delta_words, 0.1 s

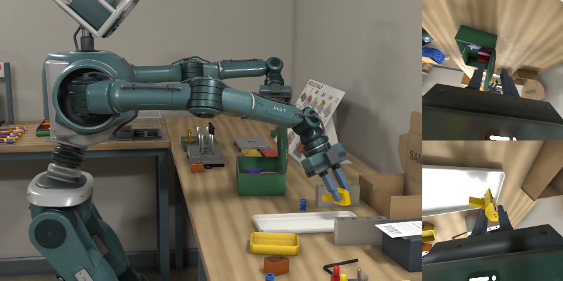R 334 451 1428, 44 86 -28, 83 -26 50, 23. L 222 350 1959, -1 77 -63, 100 1 0, 36. Base. Camera 1386, 0 21 98, 100 0 0

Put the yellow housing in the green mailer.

R left 38 up 25 away 32 tipnear 1 ccw 11 close 4 L right 0 B500500500
